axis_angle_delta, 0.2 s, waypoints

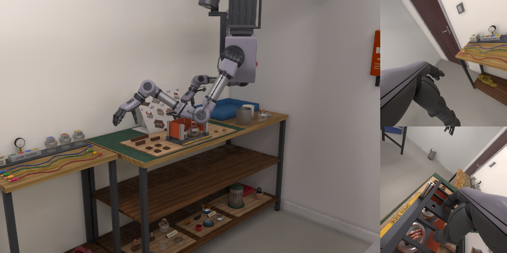R 369 -341 210, 0 -1 -100, 59 80 -1, 53, tips 14 12 124, 24 81 126, 5 81 126, -12 42 56, -28 40 50. L 578 428 327, 12 -2 -99, -83 -55 -9, 96, tips 15 12 123, 26 -105 124, 5 -106 125, -16 -106 122, -40 -102 103. Base. Camera -80 2403 897, 15 -95 -28, -99 -16 0

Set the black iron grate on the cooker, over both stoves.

right position: -1.0 2.0 -1.3; rotation: 0.34 -0.08 0.94 1.0; gripper: 3.8; thumb: 0.3 3.0 -0.6; index: -0.1 -1.6 -0.2; middle: 0.0 -1.4 -0.4; ring: 0.0 0.0 0.0; little: 0.0 -0.1 0.1
left position: 0.0 -0.1 0.0; rotation: -0.80 -0.58 -0.15 0.1; thumb: 0.0 0.0 0.0
base: 0.0 0.0 0.0
